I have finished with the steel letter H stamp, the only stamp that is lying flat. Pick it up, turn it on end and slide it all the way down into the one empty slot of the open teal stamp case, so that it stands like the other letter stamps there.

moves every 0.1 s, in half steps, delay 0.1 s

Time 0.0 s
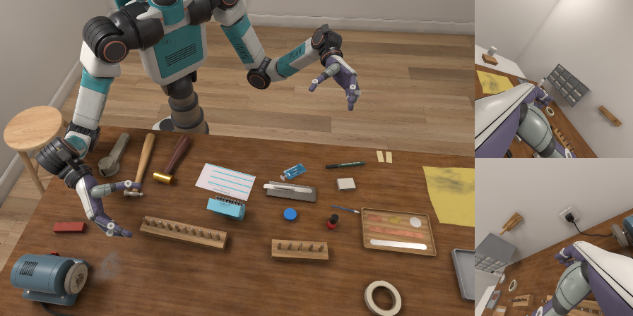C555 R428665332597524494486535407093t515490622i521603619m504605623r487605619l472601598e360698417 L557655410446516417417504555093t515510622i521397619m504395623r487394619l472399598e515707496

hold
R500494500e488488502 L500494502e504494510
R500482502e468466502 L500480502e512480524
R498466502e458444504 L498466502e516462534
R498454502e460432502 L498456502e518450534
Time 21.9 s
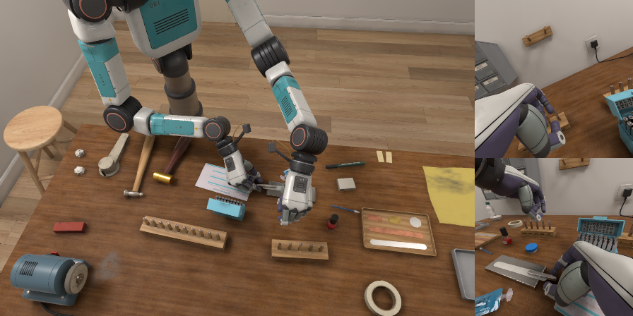C555 R506716375566574490485500401002t515533622i516564622m506536587r491531578l482532571e398684427 L518695339471593478505525597002t517467604i518437604m507464586r492469578l482468570e518653451

Rt500505500i500497500
Rt500504500i499500500
Rt500504500
R500500500t499504500i500498500
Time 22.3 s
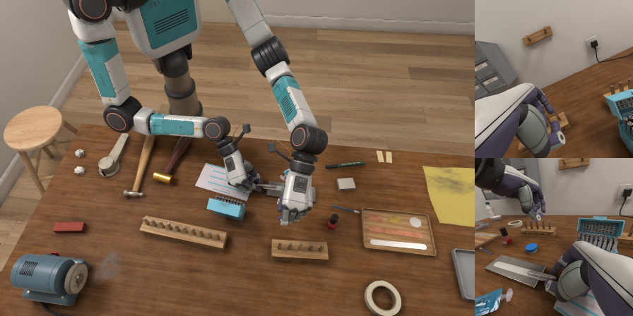C555 R506715375566574490485500401000t515539622i516564622m506536587r491531578l482532571e398684427 L518695339471593478505525597002t517467604i518437604m507464586r492469578l482468570e518653451

Rt500504499i501496499
Ri501495499
hold
Rt499501499i499506501
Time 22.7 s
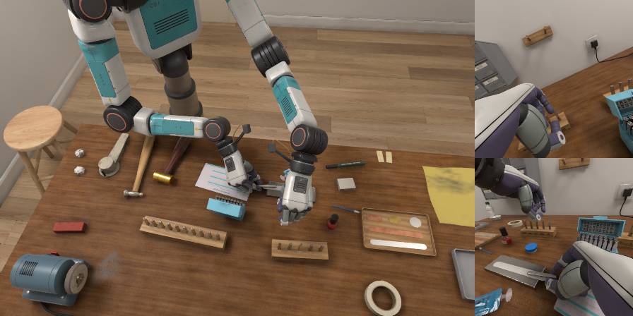C555 R506716375566574490485500401000t516541622i516561622m506537587r491531578l482532571e398684427 L518695338471593478505525597002t517467604i518437604m507464586r492469578l482468570e518653451

Rt500506497i500502500m500499498r500500498l501500499
Rt501510496i501496499m501498496r500499496l501499497 L500498502
Rt501510496i501493499m501498496l502499496 L500500498
Rm500498496r500499496l502499496
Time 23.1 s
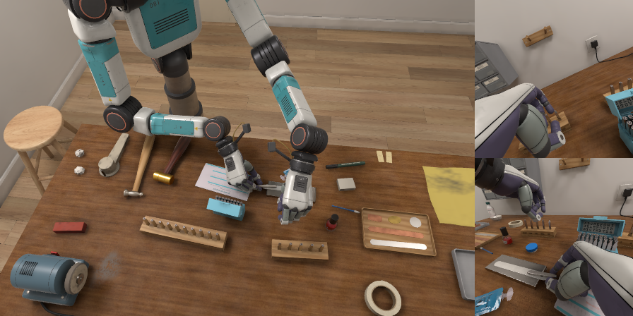C555 R506716375566574490485500401000t516543621i516563622m506537586r492531577l482532569e398684427 L518695339471593478505525597002t517467604i518437604m507464586r492469578l482468570e518653452

Rm500498496r500499496l502500496 L498498500
Rt500510497i501493499m500498496r500499496l501499496
Rt500511496i501493498m500498496r500499496l501499496
Rt500512496i501493498m500498496r500499496l501499496
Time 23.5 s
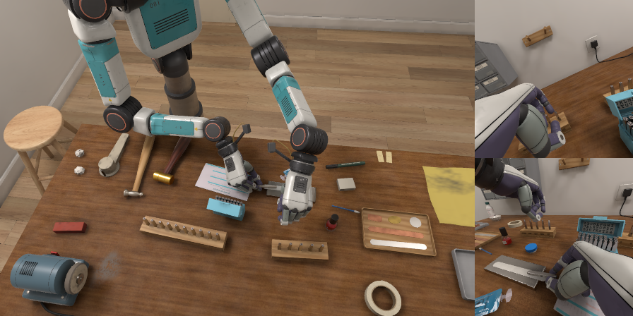C555 R506716375566574490485500401000t516543621i516561622m506536583r492529572l483530563e398684427 L518695339471593478505525597002t517467604i518437604m507464586r492469578l482468570e518653451

Ri501492498m500498496r500499496
Rm501499496r500499496l501500498
Rm501499496r500499496
hold
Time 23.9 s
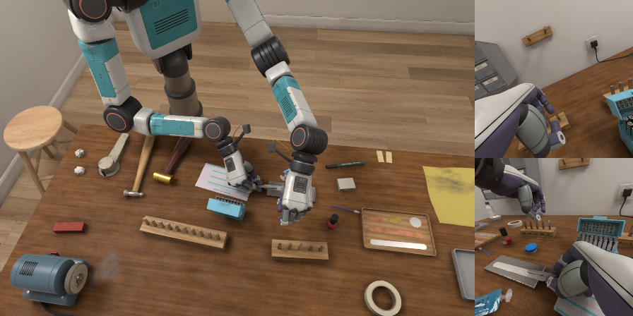C555 R506716375566574490485500401000t517545621i516562622m506536581r492528568l484529559e398684427 L518695339471593478505525597002t517467604i518437604m507464586r492469578l482468570e518653451

Rt499510496m500499496r500500496l500501499
R502500502
hold
Rm501499496l500501499
hold
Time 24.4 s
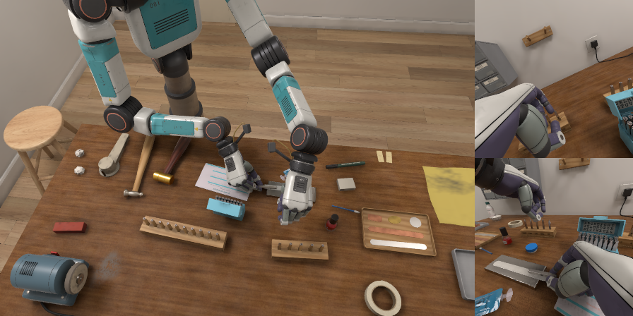C555 R506716375566574490485500401000t516545621i516562622m506536579r492528566l483530557e399684427 L518695339471593478505525597002t517467604i518437604m507464586r492469578l482468570e518653452

hold
R500482502500498502500i501490498m500499496r500501498
R498462502496496506500
R494438500490488516500
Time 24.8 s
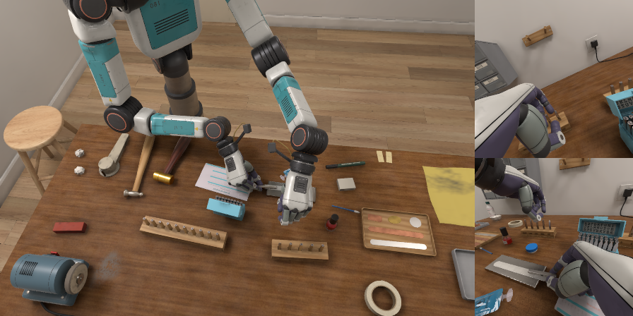C555 R506715375566575490485500401000t516545621i516562622m507536578r492528565l483531556e398684427 L518695339470593478505525597002t517467604i518437604m507464586r492469578l482468570e518653451

R492422498484480526500m500499496e498484452
R488426496478474536500e498478438
R482440498476470542500e496476438
R478446498474470542500t501511496i501492498m500499498e496474440
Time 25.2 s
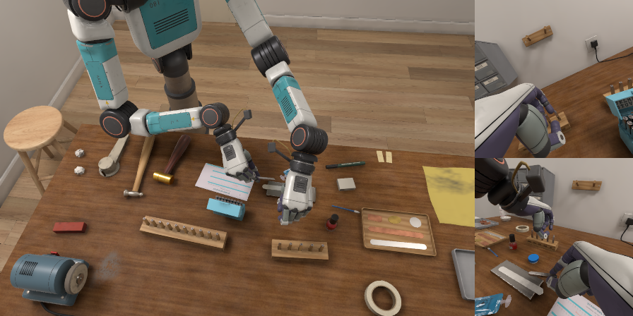C555 R503700375552585488500486401000t515544622i516561622m506535574r492529564l483531556e398681418 L518695339471593478505525597002t517467604i518437604m507464586r492469578l482468570e518653452

R476448498474470542500e496470440
R476450498474468544500
R476450496474468544500m501499498
R476454496474470544500
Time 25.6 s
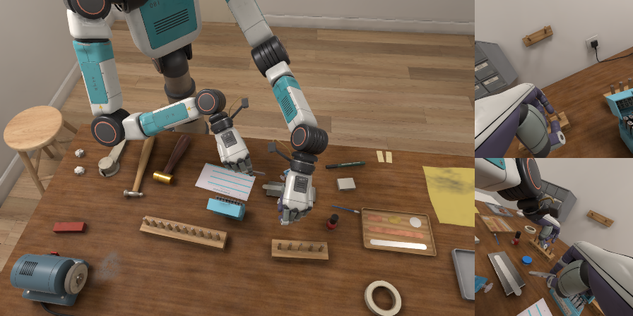C555 R498689374526594479530472409000t515545622i516562622m506535573r492529564l483531556e397675405 L518695339471593478505525597002t517467604i518437604m507464586r492469578l482468570e518653452

R474460494474470544500
R470476488474468544500
R464492482474468544500e476460454
R462500478474470544500
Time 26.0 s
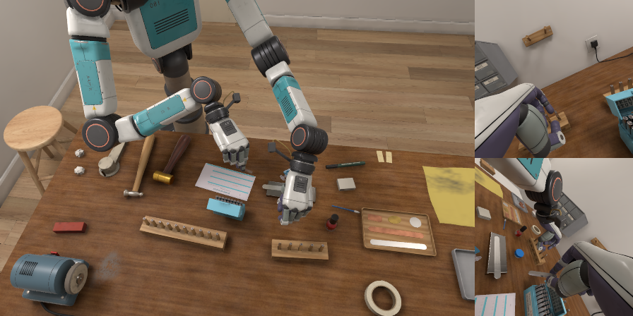C555 R491681371501593463560470426000t516545622i516562622m507534573r492529564l483531556e396667394 L518695339471593478505525597002t517467604i518437604m507464586r492469578l482468570e518653452

R460502476474470542500
R460506476476470542500
R460508474476470542500
R466516468478474538500
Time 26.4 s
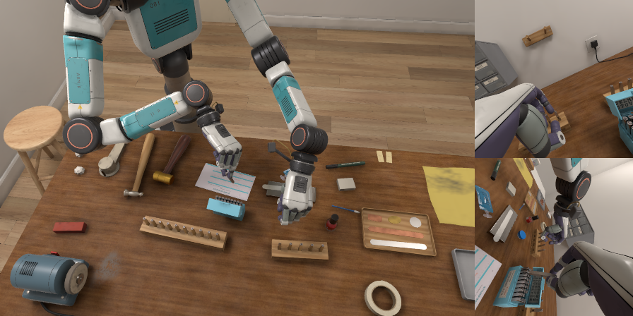C555 R481681365483580443583481448000t516545622i516562622m507534573r492529564l483531556e389659386 L518695339471593478505525597002t517467604i518437604m507464586r492469578l482468570e518653452

R472524464482478530500
R482524470488486518500
R490518478494494510500
R496510490
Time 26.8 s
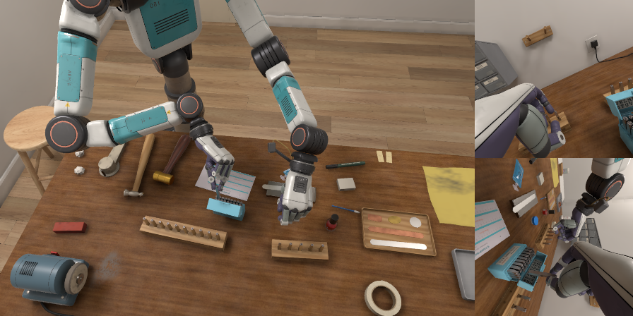C555 R475685357477567429593495465000t516545622i516562622m507534573r492529564l483531556e383654383 L518695339471593478505525597002t517467604i518437604m507464586r492469578l482468570e518653451

R498500498500498500500
hold
R498500500
Re502494496
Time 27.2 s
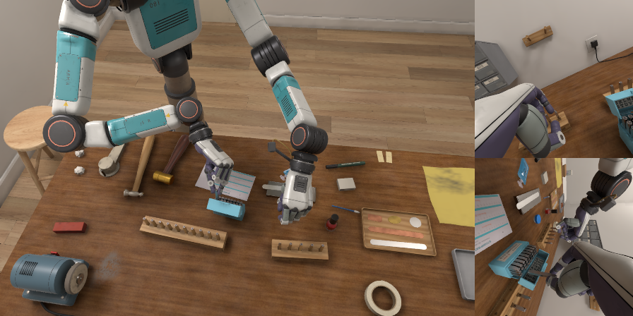C555 R475686356477566428594496466000t516545622i516562622m507534573r492529564l483531556e382653383 L518695339471593478505525597002t517467604i518437604m507464586r492469578l482468570e518653452

hold
R500498500
hold
hold
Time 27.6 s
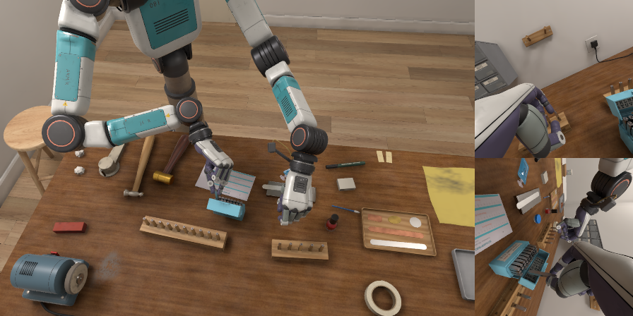C555 R475687356477566428594496466000t516545622i516562622m507534573r492529564l483531556e382652382 L518695339471593478505525597002t517467604i518437604m507464586r492469578l482468570e518653451

R500502502502500500500
R500506500504500498500
R500510500
R500510500502500500500
